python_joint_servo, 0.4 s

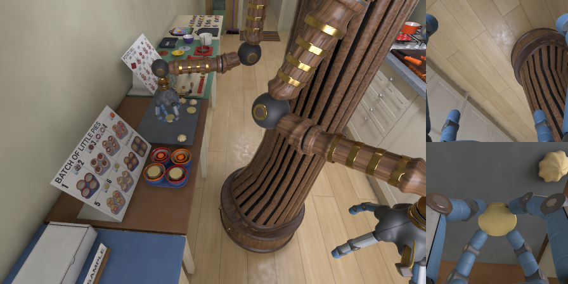R joints 12 -4 0 95 0 -90 -36, 497 -329 95, 0 -1 -100, 91 41 0, 51, tips 0 -35 178, 36 0 178, 0 35 178, -35 0 178. L joints -23 26 128 120 -20 -103 53, 110 589 223, 0 0 -100, 97 -25 0, 195, tips 0 110 179, 110 0 179, 0 -110 179, -110 0 179. Torso joints 707. Base. Camera 580 623 841, -23 -66 -72, -94 34 -1
right.servo_j([0.211, -0.069, -0.004, 1.651, -0.006, -1.578, -0.632])
right.gripper.move(0.051)
right.move_thumb(0.000, -0.035, 0.178)
right.move_index(0.036, 0.000, 0.178)
right.move_middle(0.000, 0.035, 0.178)
right.move_ring(-0.035, 0.000, 0.178)
left.servo_j([-0.402, 0.451, 2.232, 2.103, -0.357, -1.799, 0.923])
left.gripper.move(0.195)
left.move_thumb(0.000, 0.110, 0.179)
left.move_index(0.110, 0.000, 0.179)
left.move_middle(0.000, -0.110, 0.179)
left.move_ring(-0.110, 0.000, 0.179)
torso.move(0.707)
base.move(0.000, 0.000, 0.000)

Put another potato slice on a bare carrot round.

right.servo_j([0.107, -0.078, -0.125, 1.657, -0.008, -1.577, -0.409])
right.gripper.move(0.036)
right.move_thumb(0.000, -0.031, 0.177)
right.move_index(0.029, 0.000, 0.176)
right.move_middle(0.000, 0.029, 0.176)
right.move_ring(-0.030, 0.000, 0.176)
